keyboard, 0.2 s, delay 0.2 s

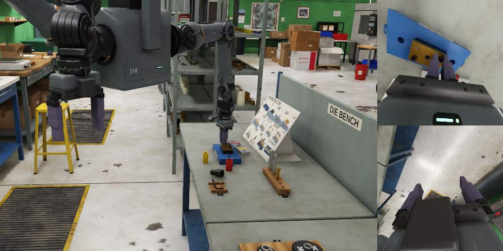R -233 250 773, 0 100 0, -61 0 -79, 94. L 202 652 1868, 0 100 1, -37 0 93, 12. Base. Camera 730, 1 29 96, 100 -3 0

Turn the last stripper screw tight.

L> e11 x12
